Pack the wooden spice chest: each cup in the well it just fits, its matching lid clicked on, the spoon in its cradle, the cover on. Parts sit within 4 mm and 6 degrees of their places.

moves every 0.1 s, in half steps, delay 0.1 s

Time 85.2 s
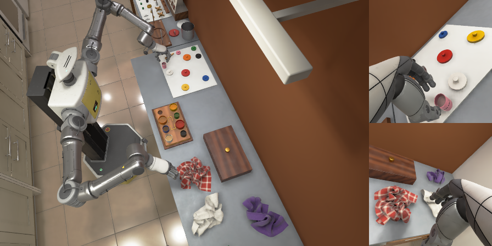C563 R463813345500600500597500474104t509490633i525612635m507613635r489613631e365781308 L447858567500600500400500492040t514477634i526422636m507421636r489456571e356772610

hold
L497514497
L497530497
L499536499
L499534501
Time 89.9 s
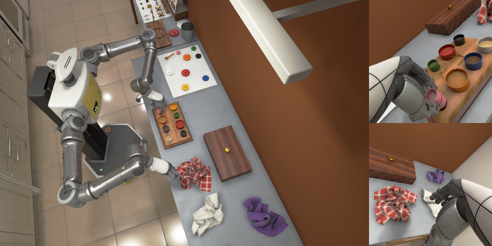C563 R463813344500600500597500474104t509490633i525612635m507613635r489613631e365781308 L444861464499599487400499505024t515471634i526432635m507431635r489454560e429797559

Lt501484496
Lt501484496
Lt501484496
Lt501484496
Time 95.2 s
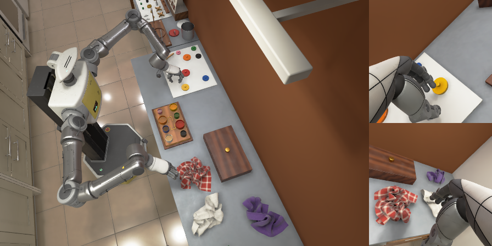C563 R463813344500600500597500474104t509490633i525612635m507613635r489613631e365781308 L472855519499600501401499489036t514475634i526424635m507423635r489456571e405785590

L543498593500492497500
L543500593499492499500
L542502587499492499500
L539508582500492500500
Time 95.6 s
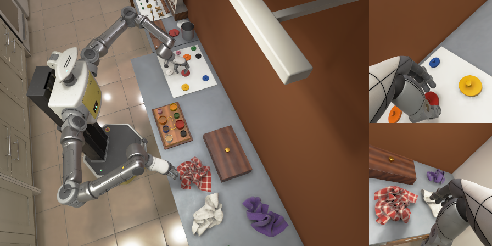C563 R463813344500600500597500474104t509490633i525612635m507613635r489613631e365781308 L482855540499600500401499483036t514475634i526424635m507423635r489456571e397785596

L530520562501494499500
L516530536500496497500
L504528514
hold
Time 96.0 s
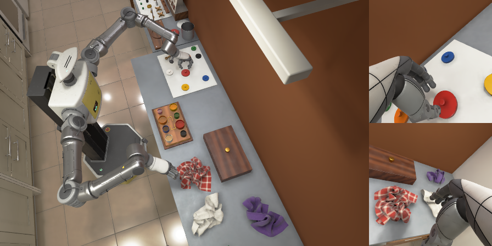C563 R463813344500600500597500474104t509490633i525612635m507613635r489613631e365781308 L488861551499600500402499479036t514475634i526424635m507423635r489456571e395787597

L497502500
hold
hold
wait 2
L497498497
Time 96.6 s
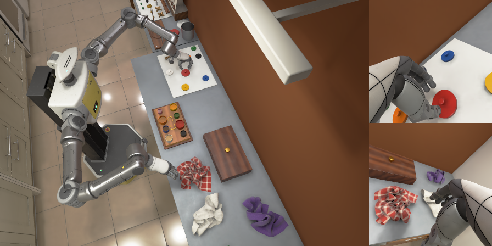C563 R463813344500600500597500474104t509490633i525612635m507613635r489613631e365781308 L488862551500600500402500479036t514475634i526424635m507423635r489456571e395788597

hold
hold
hold
L497512500t501496500i500504500m500504500
L497528500t501494500i500505500m500505500
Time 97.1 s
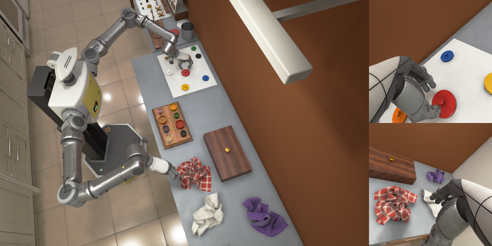C563 R463813344500600500597500474104t509490633i525612635m507613635r489613631e365781308 L488862551500600500402500479036t514475634i526424635m507423635r489456571e395788597

L499536501i500505500m500505500
L499534501t500499500i500501500m500501500
L497528500t500495499i500503499m500503499r500500499
L497520500t500499500i500502500m500502500r500501500
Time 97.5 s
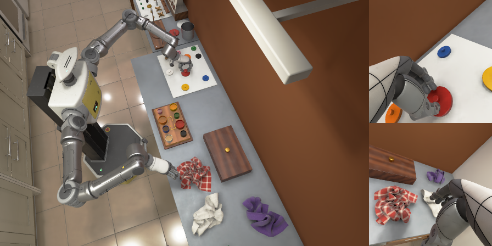C563 R463813344500600500597500474104t509490633i525612635m507613635r489613631e365781308 L488869551500600500402500479026t515470634i526429635m507428635r489456571e396791597

L499508501t500498500i500501500r500500499
Lt500493498i500503499m499503499r500500498
Lt501487496i499507498m499507497r500500497
Lt501487497r500500497
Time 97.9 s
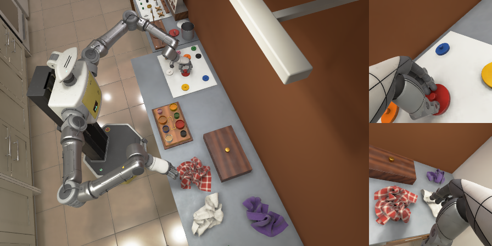C563 R463813344500600500597500474104t509490633i525612635m507613635r489613631e365781308 L488871551500600500402500479021t516467634i526431635m507430635r489457570e397793597

Lt500497499i500502500m500502500r500500497
Lt499498500i500502500m500500501r500500497
L497498500500498500500t499500500i500501500m500499501r500500497
Lt499498500i500503500m500501500r500499497
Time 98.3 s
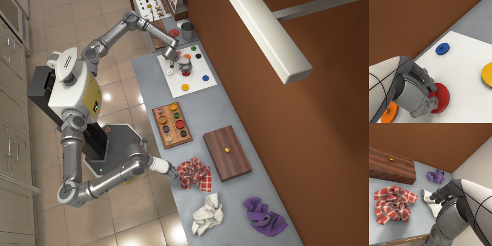C563 R463813344500600500597500474104t509490633i525612635m507613635r489613631e365781308 L488871551500600500402500479009t517460632i525434634m506435634r489457567e397793597

Lt499501500i500501500r500499497
Lt499500500
Lt499499500i500502500r500499498
Lt500499500i500501500
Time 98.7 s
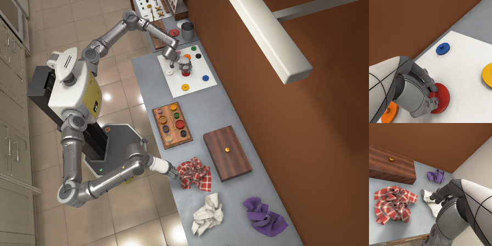C563 R463813344500600500597500474104t509490633i525612635m507613635r489613631e365781308 L488871551500600500402500478009t517460632i526435635m506435634r489456563e397793597

Lt500497499i499502499r500499499
Lt500499500i499501500r500499499
L497496500t500498500r500499500
L497474500t500497500i500502500m500501500
L499448499500502500500t500495499i500503499m500502500
L497422492t500495499i500504499r500500499e499460499
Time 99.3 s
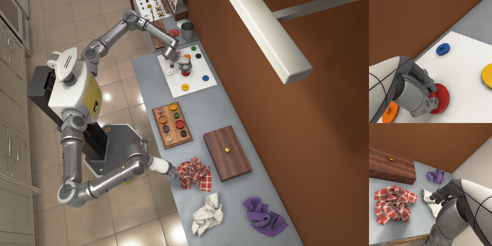C563 R463813344500600500597500474104t509490633i525612635m507613635r489613631e365781308 L488869551500600500402500479009t517460633i525435635m506435634r489454562e397792597

L496408478500502500500t500494498i499505498m500503499
L493428442497504500500t500494498i499505499m500504499
L491460411497506500500t500492498
L489484396497508500500t500491497i499506499m500504499
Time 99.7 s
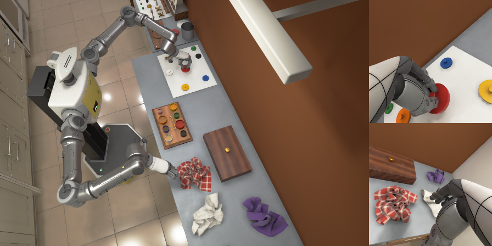C563 R463813344500600500597500474104t509490633i525612635m507613635r489613631e365781308 L487853544500600499402500481007t517459633i525436635m506436634r489454561e397784596

L489494393497508500500t500490497i499506498
L489498393494508500500t501489496i499508497m500505498
L488498392494508500500t501489496
L486498393496508499500t501489496i499507498
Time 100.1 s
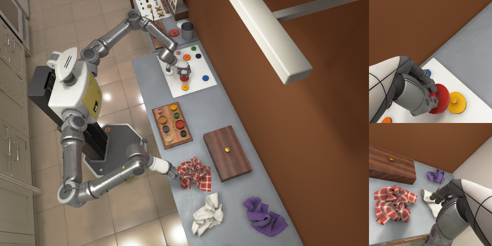C563 R464813344500600500597500474104t509490633i525612635m507613635r489613631e365781308 L486851521500600496401499487006t517459633i525437635m506437634r489454561e407785588

L486498393496508499500t501489496r500499499
L489498393494508500500t501489496
L489498393494506500500t501489496
L486498393496506499500t501489496
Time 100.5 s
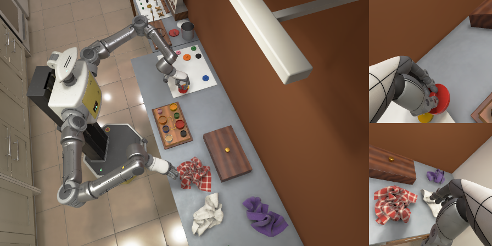C563 R463813344500600500597500474104t509490633i525612635m507613635r489613631e365781308 L483851497500600493400499492006t517459633i526437635m506437634r489453560e418788576

L488498394496508499500t501489496
L488498394496508499500t501490496
L488498394496508499500t501490496
L488498394496508499500t501489496
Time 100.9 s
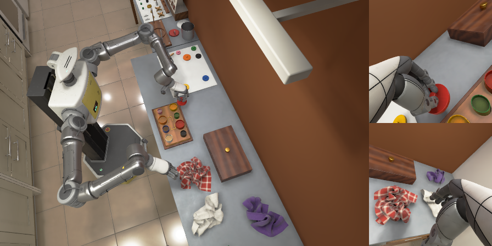C563 R463813344500600500597500474104t509490633i525612635m507613635r489613631e365781308 L482851472499600490400499498006t517459633i526437635m506437634r489453560e429790560

L489498396496508499500t501489497
L488504400494506500500t501489497
L487512410494506500500t501489496
L491524441t501489496
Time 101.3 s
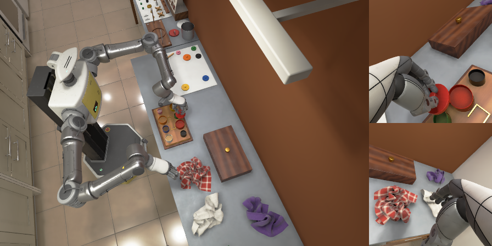C563 R463813344500600500597500474104t509490633i525612635m507613635r489613631e365781308 L480851449498599487400499503006t517459633i526437635m506437634r489453560e435792542

L494532473497502497500t501489496
L497522494t501489496
L496506502t501489496
Lt501489496
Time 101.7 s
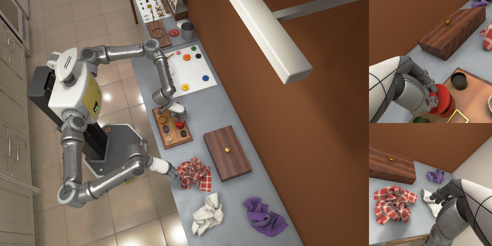C563 R463813344500600500597500474104t509490633i525612635m507613635r489613631e365781308 L479857440499599486400499505006t517459633i526437635m506437634r489453560e437795534

Lt501489496i499508497
Lt501489496
Lt501489496
L500498503t501489496
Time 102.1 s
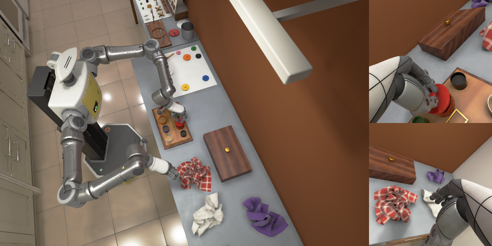C563 R463813344500600500597500474104t509490633i525612635m507613635r489613631e365781308 L479857440499599486400500505005t517459633i526437635m506437634r489453560e437795534

L499498504t501491497i498506498m500504499
Lt500493498i498505499m500502500
Lt501493498i498505498
Lt501493498m500503499
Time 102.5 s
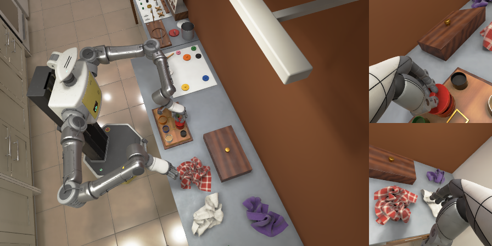C563 R463813344500600500597500474104t509490633i525612635m507613635r489613631e365781308 L479857440499599486400500505006t517459633i526437635m507437635r489453560e437796535

Lt501493498
L497502503501500496500
L494508503501498490500
L493510502499498489500
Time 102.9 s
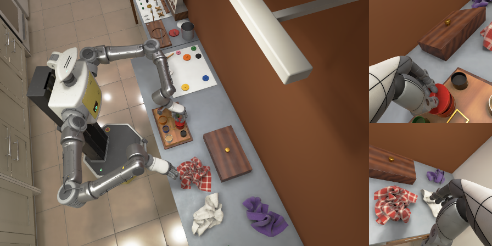C563 R463813344500600500597500474104t509490633i525612635m507613635r489613631e365781308 L479858440500599486400501505006t517459633i525437635m507437635r489453560e437796535

L496508499
L497506497
hold
L499502499501500499500
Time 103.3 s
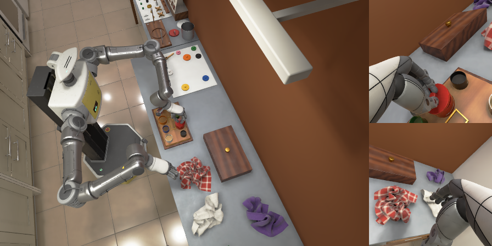C563 R463813344500600500597500474104t509490633i525612635m507613635r489613631e365781308 L478860440505599486400506504006t517459633i525437635m507437635r489453560e437797534

L497502497506500500500
L497502494511500499500
L498502493518500498500
L497502494518500498500
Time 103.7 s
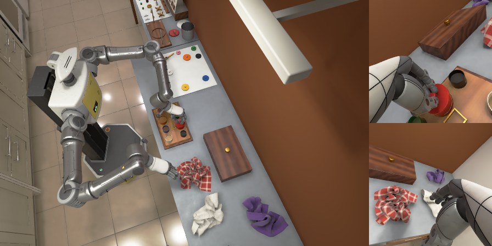C563 R463813344500600500597500474104t509490633i525612635m507613635r489613631e365781308 L478861439505599490400506505006t517459633i525437635m507437635r489453560e437796531

L497502500t501491497
L497504503503500500500
L497508506
L499512504t501491497i499506498m500504499
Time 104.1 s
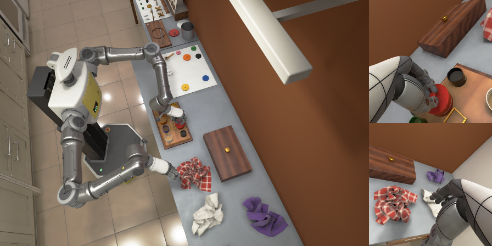C563 R463813344500600500597500474104t509490633i525612635m507613635r489613631e365781308 L478861438506600499400506505006t517459633i525437635m507437635r489453560e438794526

L497516503t501490496i499507497m500505498
L500518503t501489496i499507498
Lt501490497
L499510504t500490497m500506497
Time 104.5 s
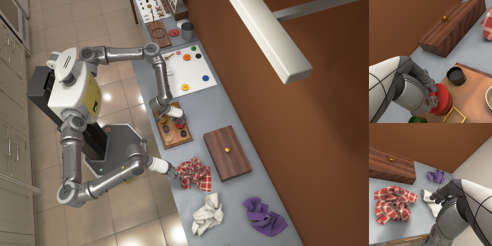C563 R463813344500600500597500474104t509490633i525612635m507613635r489613631e365781308 L478862438506600499400506505005t517458633i526437635m507437635r489453560e438795526

L499502504t500490497
L499498504t500491497
L497496503t500490497
Lt501489497i499506498m500505498
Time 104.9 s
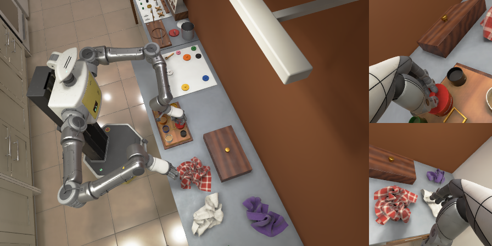C563 R464813344500600500597500474104t509490633i525612635m507613635r489613631e365781308 L478862438506600499400506505005t517459633i526437635m507437635r489453560e438794526

L497498503t501489496
Lt501489496
Lt500495498i499503499m500503499
L499498501500498500500t500501500i499500500m500501500
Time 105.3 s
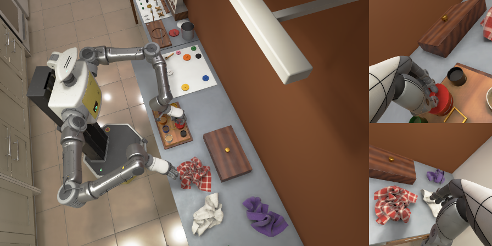C563 R463813344500600500597500474104t509490633i525612635m507613635r489613631e365781308 L478862439506600499400506505005t517458633i526437635m507437635r489453560e438794526

Li500499500m500499500
Lt500501500
Li500499500m500499500
Lt500501500i500499500m500498500
Lt499504500i500495500m500495500
Lt499505500
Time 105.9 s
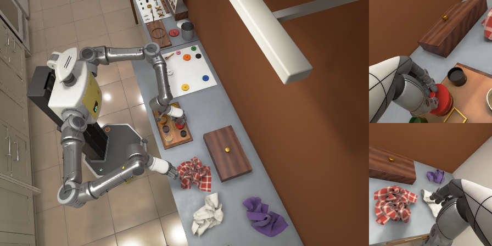C563 R463813344500600500597500474104t509490633i525612635m507613635r489613631e365781308 L478862439506600499400506504010t517461633i526435635m507435635r489453560e438794526

L497486503t499503500i500497500
L497462503m500500499
L498450526t500501500m500501500r500502504
L503456562500496500500t500502501r500503507
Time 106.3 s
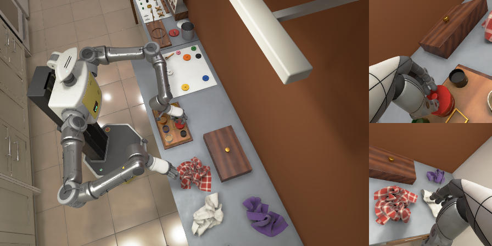C563 R463813344500600500597500474104t509490633i525612635m507613635r489613631e365781308 L478858439506600499400506504018t516465633i526431635m507431635r489453560e438792526

L507470593501492501500m500500501r500503508
L508486607500490503500t500502501m500499500r500502507
L508496610500488503500m500499500
L508498610501488501500t500501500r500500503
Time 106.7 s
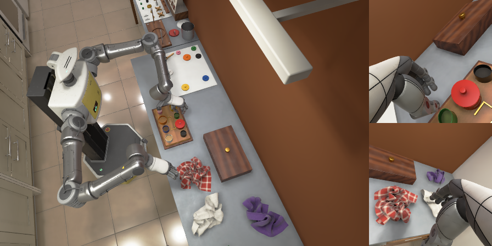C563 R463813344500600500597500474104t509490633i525612635m507613635r489613631e365781308 L480852456505600499400505499019t516467634i526431635m507431635r489457568e435787542

L508500607501490501500
L507500609500490503500e466502580
L508498610500488503500e461502578
L510498611500488503500
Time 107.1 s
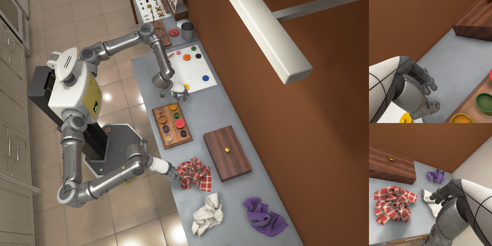C563 R463813344500600500597500474104t509490633i525612635m507613635r489613631e365781308 L482852480505600500400504491021t516468634i526431635m507431635r489457571e428786560

L509498609500490500500
L507498609500490500500
L507498609500488503500
L508500610500488503500
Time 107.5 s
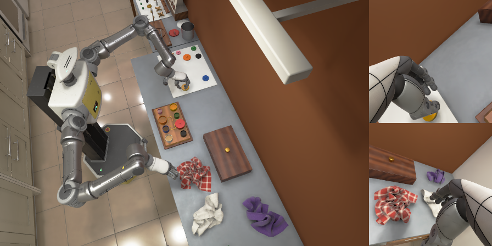C563 R463813344500600500597500474104t509490633i525612635m507613635r489613631e365781308 L484851504504600500402504483021t516468634i526431635m507431635r489457571e417784577

L509498609500490500500
L508498610500490500500
L507498609501488501500
L508498610500488503500
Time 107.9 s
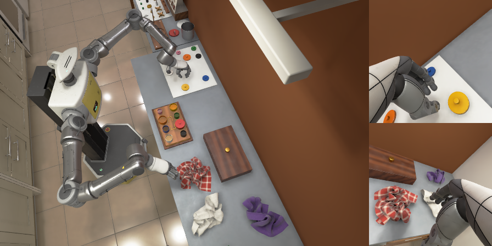C563 R463813344500600500597500474104t509490633i525612635m507613635r489613631e365781308 L486851528503600500403502475021t516468634i526431635m507431635r489457571e406783589

L508498607499490501500
L508498610500490500500
L508500610500488500500
L507498609500488500500
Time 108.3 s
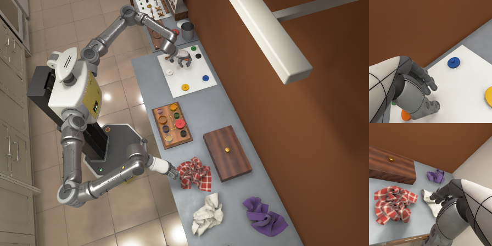C563 R463813344500600500597500474104t509490633i525612635m507613635r489613631e365781308 L487851551501600500406501467021t516468634i526431635m507431635r489457571e395782597

L507498609501490501500
L508498607501490501500
L508508599500490500500
L505524583500490500500
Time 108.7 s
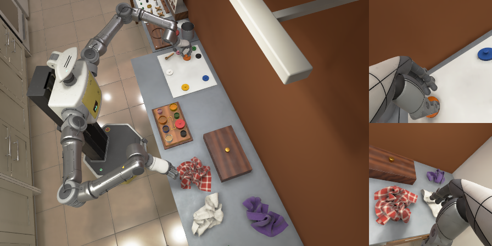C563 R463813344500600500597500474104t509490633i525612635m507613635r489613631e365781308 L489851575500600500409500459021t516468634i526431635m507431635r489457571e388782601

L503538559
L500544530e507516498
L499534510e508512497
Le508508497
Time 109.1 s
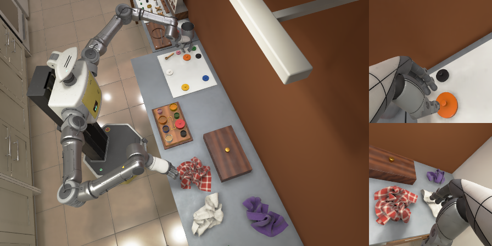C563 R463813345500600500597500474104t509490633i525612635m507613635r489613631e365781308 L490859589499600500410499456021t516468634i526431635m507431635r489457571e387785602

hold
L496498499
hold
L497508497500498500500
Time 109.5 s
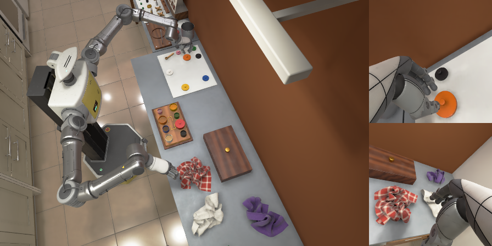C563 R463813345500600500597500474104t509490633i525612635m507613635r489613631e365781308 L490861589500600500410500455021t516468634i526431635m507431635r489457571e387785602

L498522496
L496532496
L497536497
L499534499
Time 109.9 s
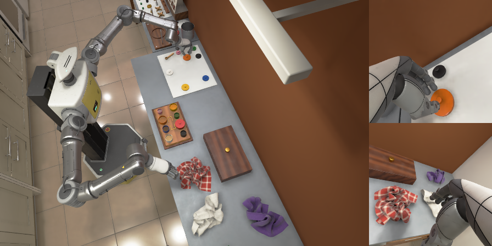C563 R463813344500600500597500474104t509490633i525612635m507613635r489613631e365781308 L490865588499600500411500455021t516468634i526431635m507431635r489457571e388787602

L497526500
L497514500
hold
hold
